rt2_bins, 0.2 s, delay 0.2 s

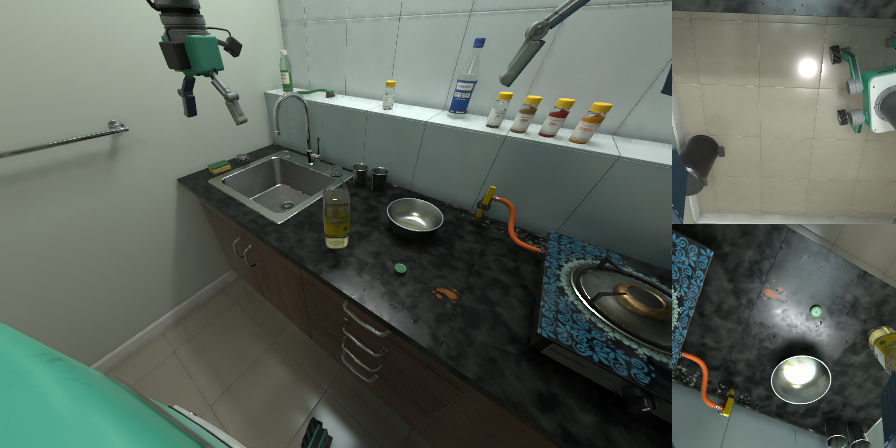R 464 -94 496, 0 1 -100, 0 100 1, 116. L 464 453 409, 0 1 -100, 0 -100 -1, 116. Base. Camera 118 28 539, 70 32 -64, 41 -91 -1

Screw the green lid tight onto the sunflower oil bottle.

0 128 130 128 128 128 128 0 128 130 127 128 128 128 0 151 143 149
